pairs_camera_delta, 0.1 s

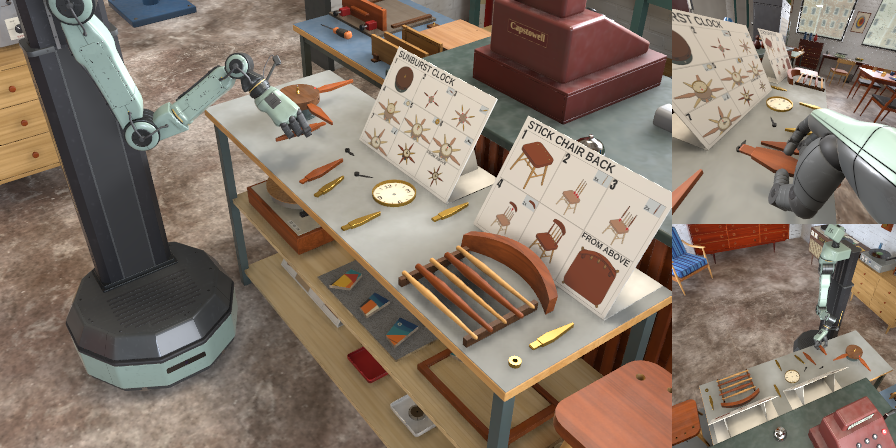R -97 -266 2075, 42 59 69, 52 47 -72, 13, tips 22 33 129, 24 77 131, 8 54 76, -13 52 68. Base. Camera 1105, -5 -80 -60

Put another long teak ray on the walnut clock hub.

position x=-35 y=-21 z=+32 rotation rx=+0.3 ry=-0.5 rz=+0.1 grip=-13 thumb thumb_x=+2 thumb_y=+14 thumb_z=-6 index index_x=+2 index_y=-14 index_z=-7 middle middle_x=+0 middle_y=+0 middle_z=+0 ring ring_x=+0 ring_y=+0 ring_z=+0 | base forward=+0 left=+0 turn_left=+0.0
